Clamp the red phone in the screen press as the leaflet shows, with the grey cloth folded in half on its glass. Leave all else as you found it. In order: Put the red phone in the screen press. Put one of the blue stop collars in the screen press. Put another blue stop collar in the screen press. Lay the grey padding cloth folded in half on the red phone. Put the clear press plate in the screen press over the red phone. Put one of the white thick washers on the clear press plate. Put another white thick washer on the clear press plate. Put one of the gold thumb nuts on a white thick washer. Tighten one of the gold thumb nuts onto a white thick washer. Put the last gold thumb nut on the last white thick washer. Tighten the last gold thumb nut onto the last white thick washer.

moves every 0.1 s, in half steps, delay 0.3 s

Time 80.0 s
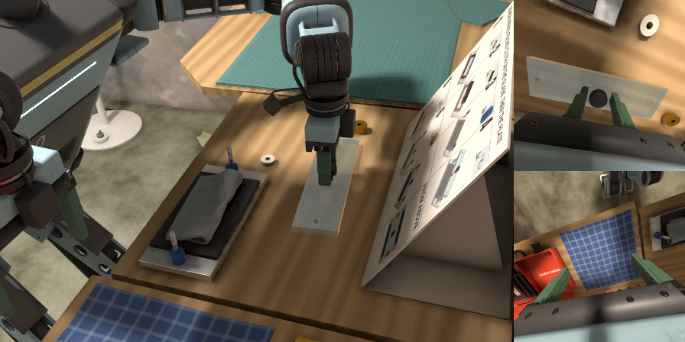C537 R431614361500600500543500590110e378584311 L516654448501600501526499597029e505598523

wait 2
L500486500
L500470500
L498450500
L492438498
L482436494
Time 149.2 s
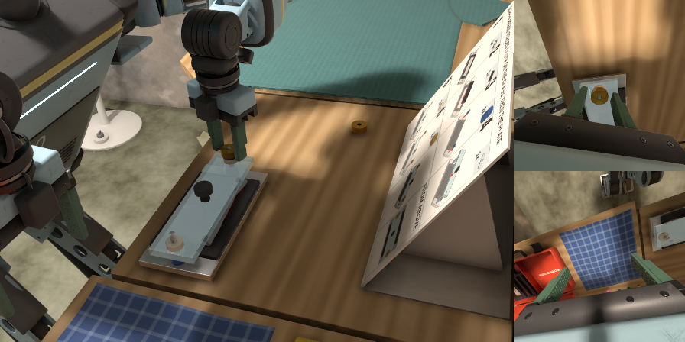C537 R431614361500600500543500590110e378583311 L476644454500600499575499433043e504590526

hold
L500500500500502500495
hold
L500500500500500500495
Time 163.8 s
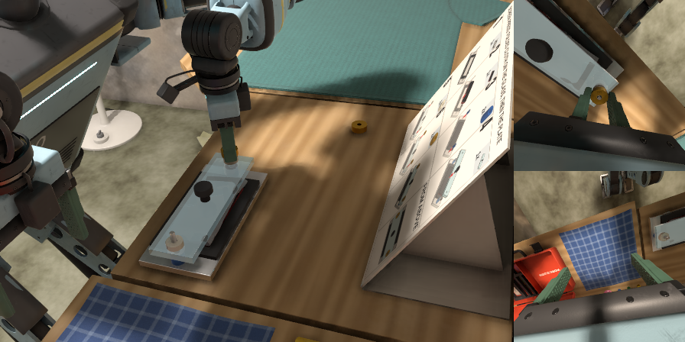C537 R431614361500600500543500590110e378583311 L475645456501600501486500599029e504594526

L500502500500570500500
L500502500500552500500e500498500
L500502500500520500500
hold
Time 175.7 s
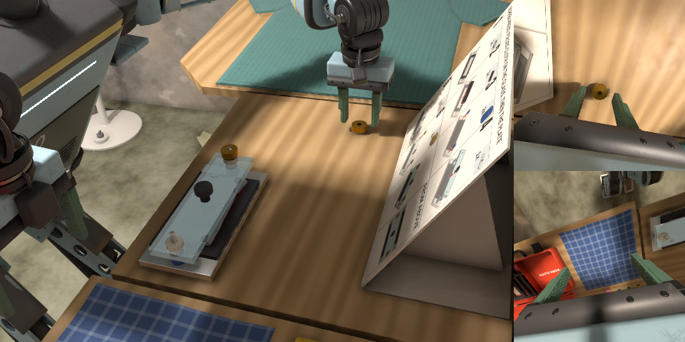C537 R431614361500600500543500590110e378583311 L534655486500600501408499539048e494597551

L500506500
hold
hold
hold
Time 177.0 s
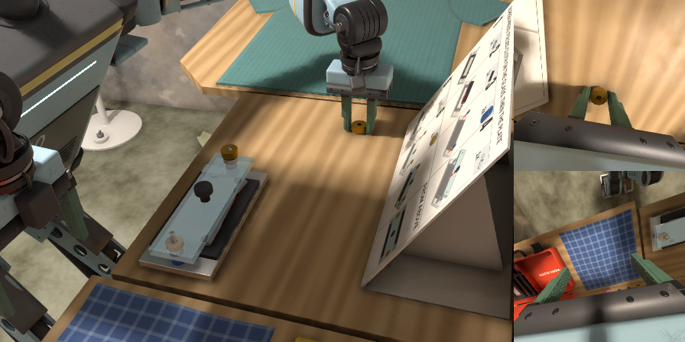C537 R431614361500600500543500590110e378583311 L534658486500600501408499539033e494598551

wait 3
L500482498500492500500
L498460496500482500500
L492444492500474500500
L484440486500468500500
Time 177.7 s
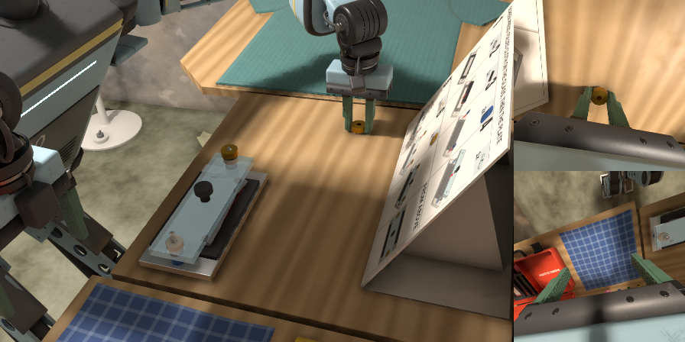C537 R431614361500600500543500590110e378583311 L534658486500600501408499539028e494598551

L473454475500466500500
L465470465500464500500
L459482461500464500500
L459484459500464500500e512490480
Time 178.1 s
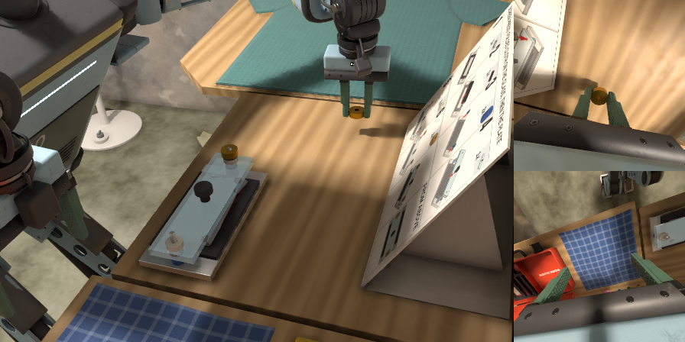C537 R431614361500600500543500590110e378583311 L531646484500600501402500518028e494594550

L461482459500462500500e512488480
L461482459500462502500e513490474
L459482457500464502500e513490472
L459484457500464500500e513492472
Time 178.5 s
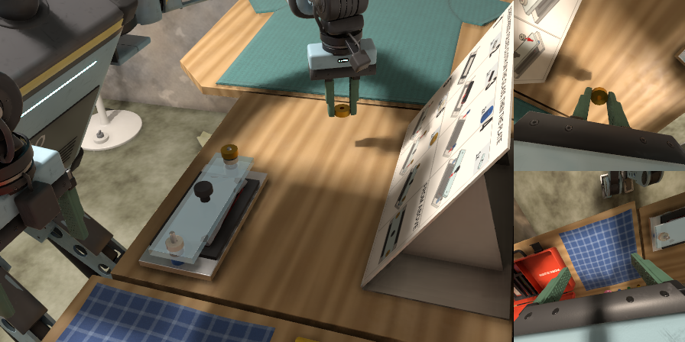C537 R431614361500600500543500590110e378583311 L523642475500600501400500491028e497592546

L459486461500464500500e511492476
L459486463500464500500e511492474
L459484461500464500500e511486470
L457486457500462500500
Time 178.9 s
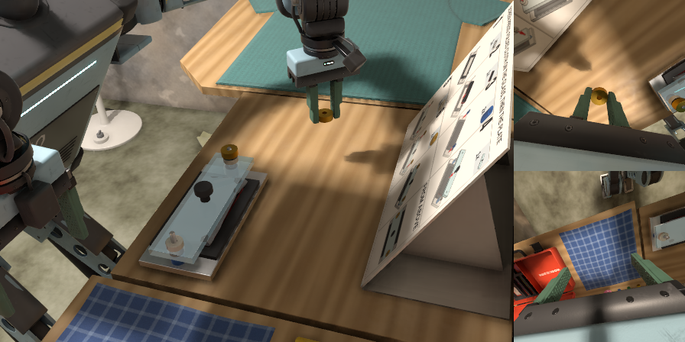C537 R431614361500600500543500590110e378583311 L515639466499600501405500468028e499591542

L457492455500462500500
L457498457500464502500
L459498457498464500500
L459500457498464500500
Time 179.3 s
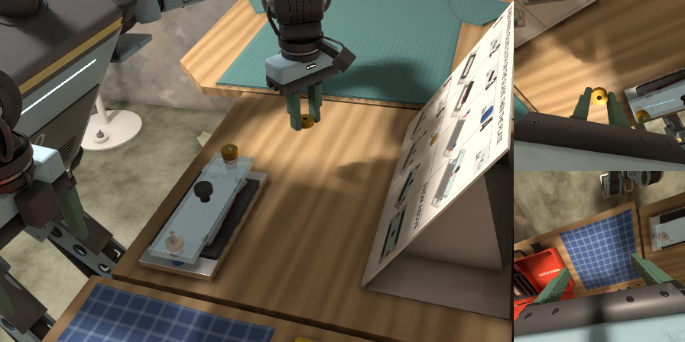C537 R431614361500600500543500590110e378583311 L507635458500600501418500443028e501588535

L459500455500464500500
L459500453500462500500
L459500453500462500500e507486446
L459500455500464500500
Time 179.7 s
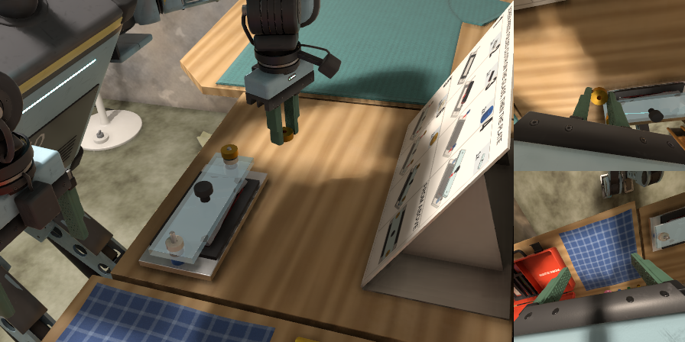C537 R431614361500600500543500590110e378583311 L498635448499600500436499423028e504588526

L459498457500464500500
L459498457498464500500
L459500455498464500500
L459502455500464502500
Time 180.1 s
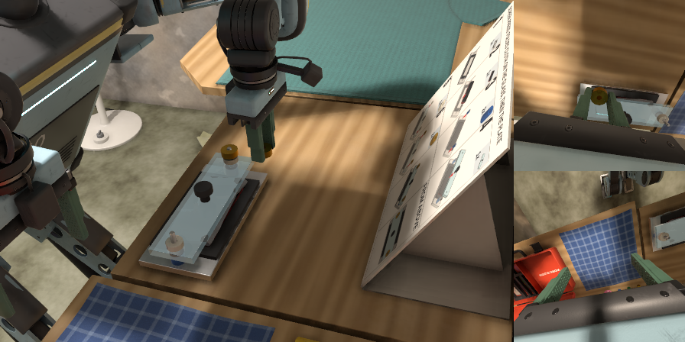C537 R431614361500600500543500590110e378583311 L489635438499600500460500408028e506586514

L457500455500462502500
L457500455500462500500
L457500455500464500500
L459500455500464500500
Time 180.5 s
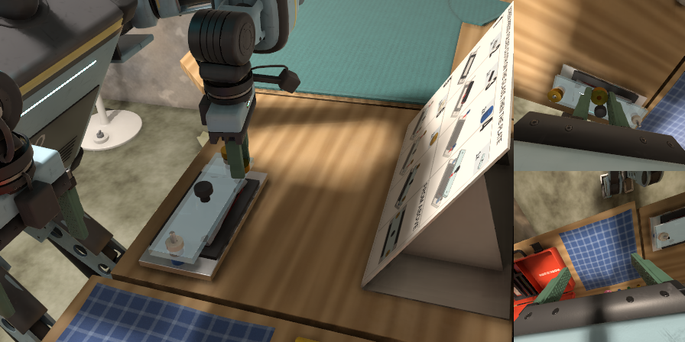C537 R431614361500600500543500590110e378583311 L480635428499600500486499401028e506585502

L459498455500464500500e487482446
L459498455498464500500e481484442
L459500457498464500500
L461500459500462500500
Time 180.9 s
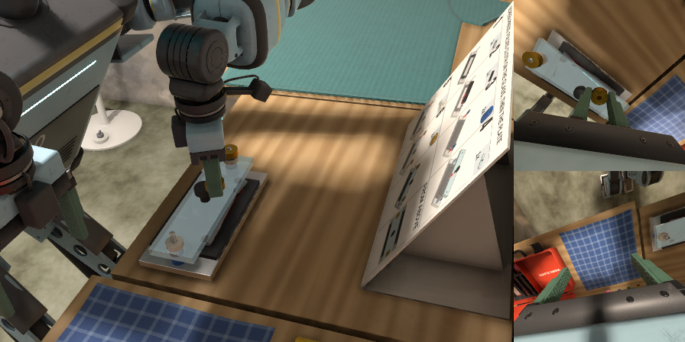C537 R431614361500600500543500590110e378583311 L471635418499600500514500401028e504583489

L463510463500464500500
L465516465500466500500
L473516475500472500500
L484510484500480500500
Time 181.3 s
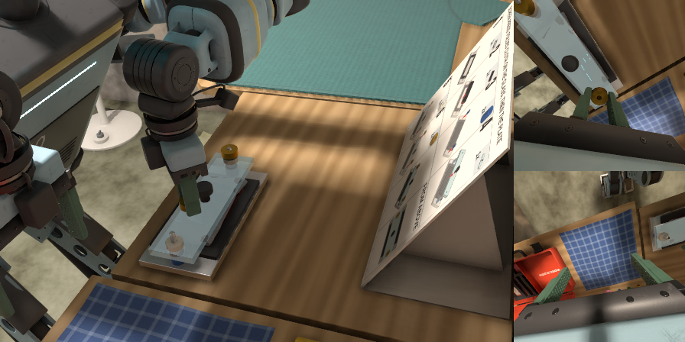C537 R431614361500600500543500590110e378583311 L462636408500600499544500410028e499581475

L492504492498490500500
L498502498
L500500500
hold
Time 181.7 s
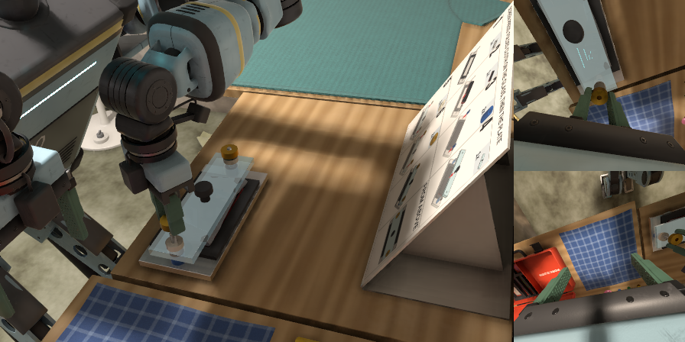C537 R431614361500600500543500590110e378583311 L457638403500600499559500419028e497581470

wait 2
L502500500
L502502500
hold
L500504500
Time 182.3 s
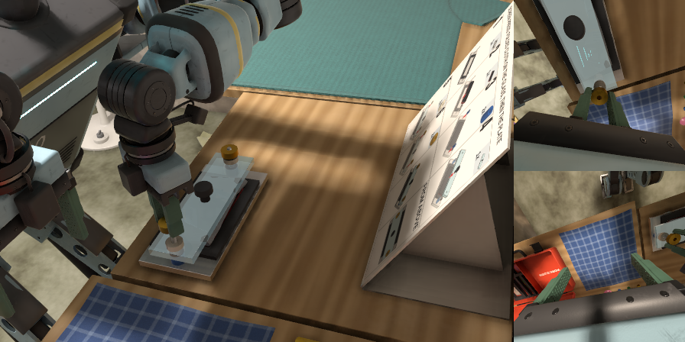C537 R431614361500600500543500590110e378583311 L457639403500600499560499420028e497581470

L500506500
L500508500
L500508500
L500508500
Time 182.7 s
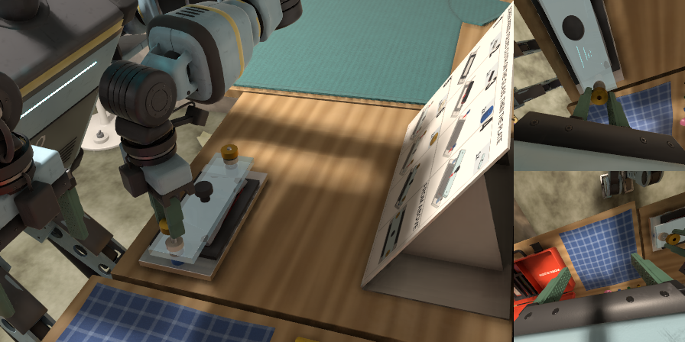C537 R431614361500600500543500590110e378583311 L457639403500600499560499420028e497582470

L498508500
hold
hold
hold
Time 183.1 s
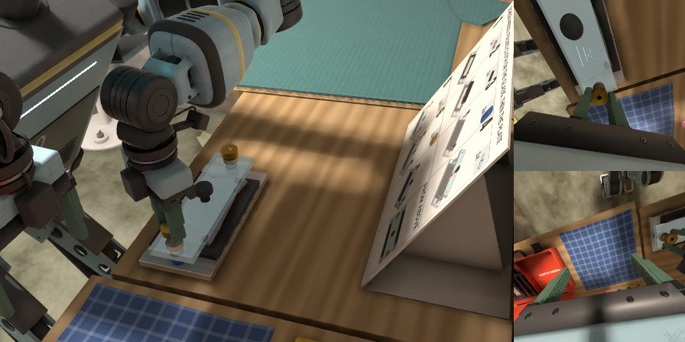C537 R431614361500600500543500590110e378583311 L457641403500600499560499420028e497583470

L502502500
L502504500
L502506500
L500506500
L500506500
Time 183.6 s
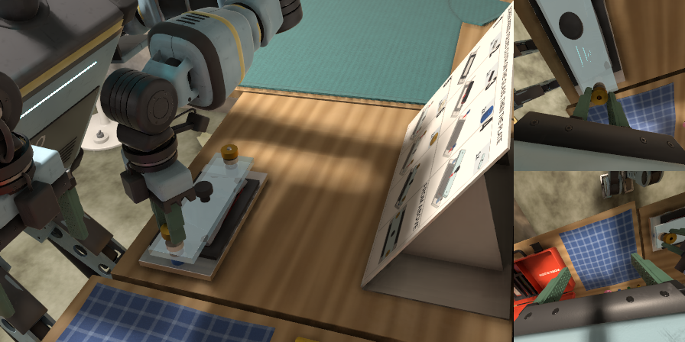C537 R431614361500600500543500590110e378583311 L457642403500600499560499420028e497583470

L500506500
hold
L500504498
L500504498500500500505
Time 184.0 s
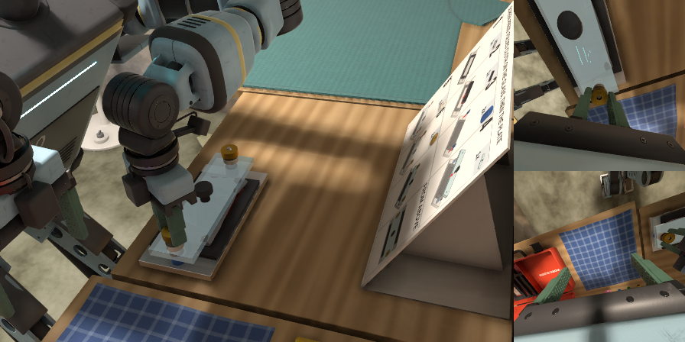C537 R431614361500600500543500590110e378583311 L457643403500600499560499420028e497584470

hold
hold
hold
hold
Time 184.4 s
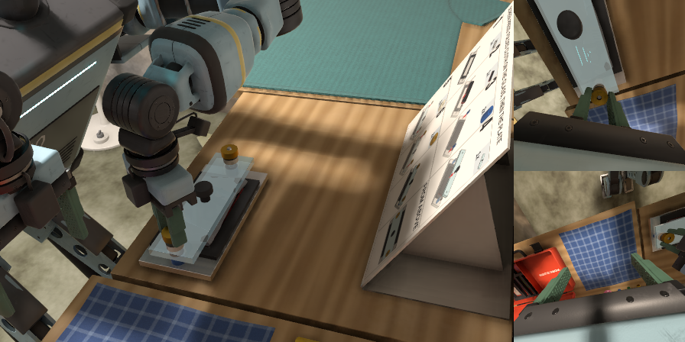C537 R431614362500600500543500590110e378583311 L457643403500600499560499420027e497584470

L500504500500542500500
L500504500500584500500
L500504500500602500500
L500504500500604500500
L500504500500604500500
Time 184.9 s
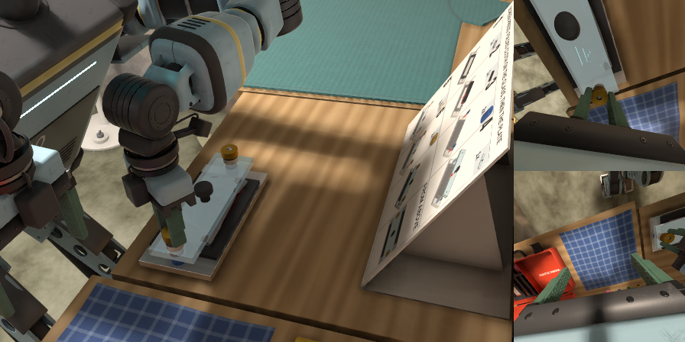C537 R431614361500600500543500590110e378583311 L457644403500600499542499409027e497585470

L500504500500604500500e498504496
L500504500500604500500
L500504502500604500500
L500504502500604500500
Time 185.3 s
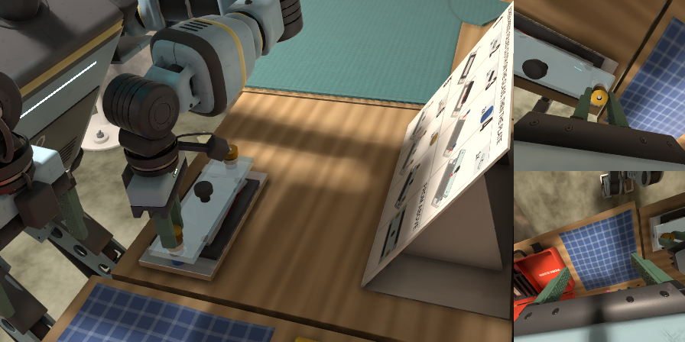C537 R431614361500600500543500590110e378583311 L456644403499600499468499405027e497587469

L500504502500604500500
L500504502500604500500
L500504502500604500500
L500504502500604500500
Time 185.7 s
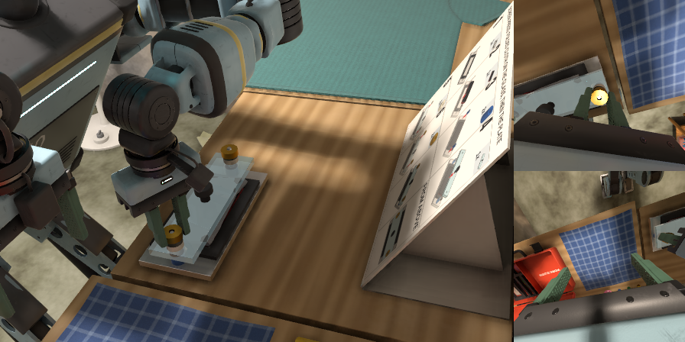C537 R431614361500600500543500590110e378583311 L456644403499600500416499446027e497588469

L500504502500604498500
L500504502500604498500e500500500
L500504502500604500500
L500504504502604500500
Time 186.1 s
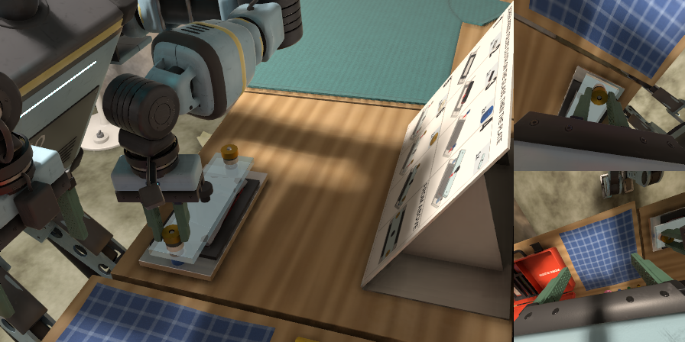C537 R431614361500600500543500590110e378583311 L455644404499600501402499520027e497590469

L500504504502602500500
L500504502500604500500
L500504502500604500500
L500504502502604500500
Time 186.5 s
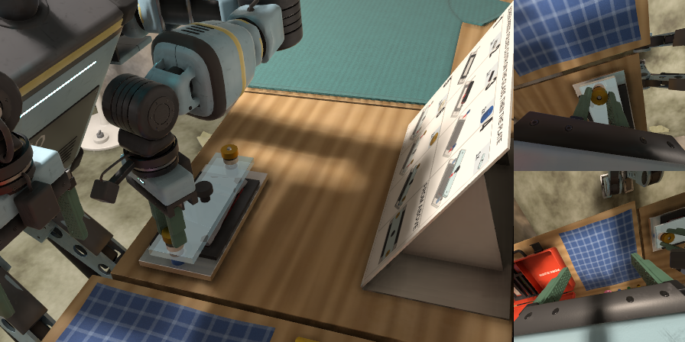C537 R431614361500600500543500590110e378583311 L456644405500600501443500582027e497590469

L502504502502604500500
L502504502500604500500e500498500
L502504502500604500500
L502504502500604498500
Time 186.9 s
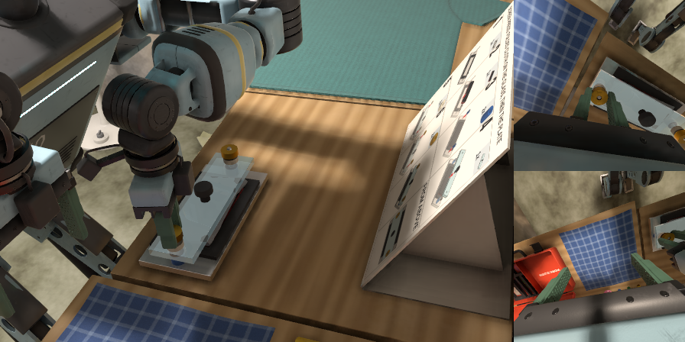C537 R431614361500600500543500590110e378583311 L457644405501600500525499597027e497592469

L502504502500604498500
L500502502502604500500
L500502500502604500500
L500502500500604500500
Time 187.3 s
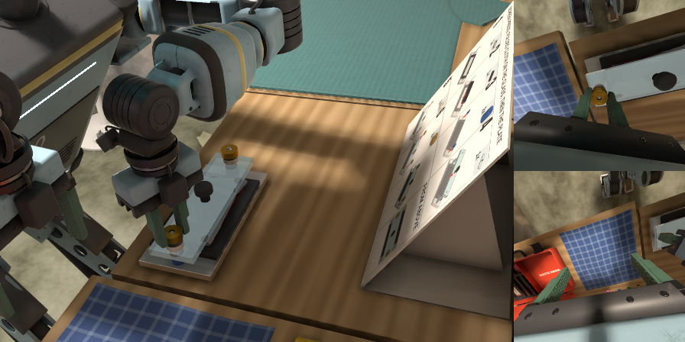C537 R431614361500600500543500590110e378583311 L457644405501600499580500560027e498592469

L500502502500596500500
L500502502500560500500
L498502502500522500500
hold
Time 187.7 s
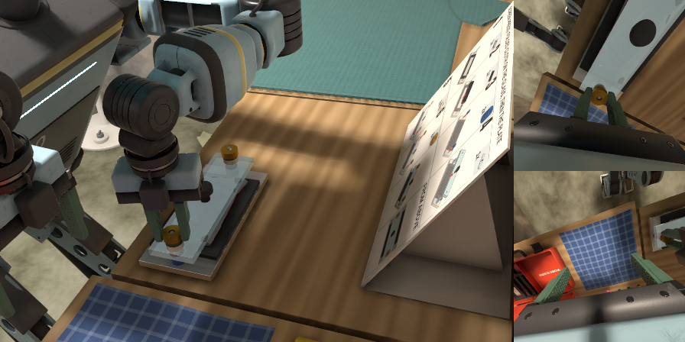C537 R431614361500600500543500590110e378583311 L458644404500600499598499478027e498593469

hold
L498502502500500500516
hold
hold
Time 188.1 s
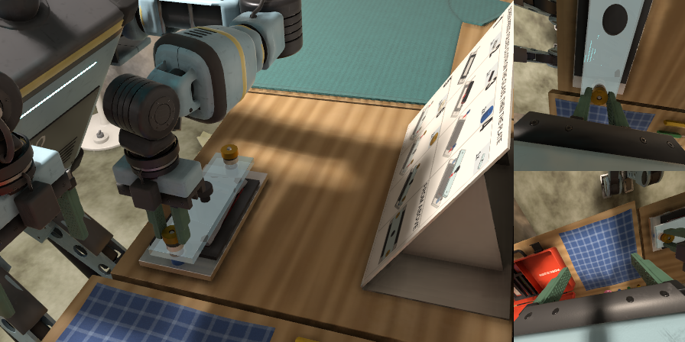C537 R431614361500600500543500590110e378583311 L458644404500600499592499461027e498593469

hold
hold
hold
L500500498500456500500
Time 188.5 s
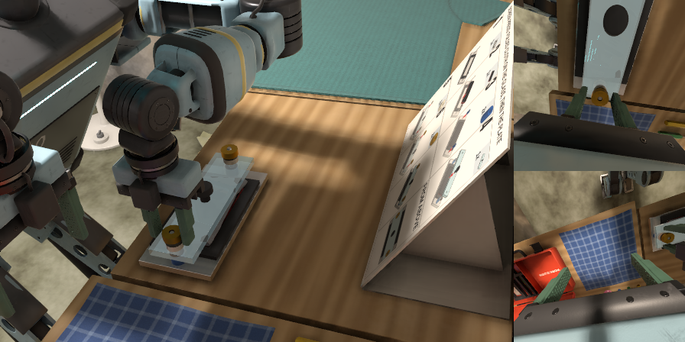C537 R431614361500600500543500590110e378583311 L457644404500600499592499460043e498593469

L500500498500414500500e500490500
L500500500500400500500
L500500500500398500500
L502500500500396500500
L502500500500398500500
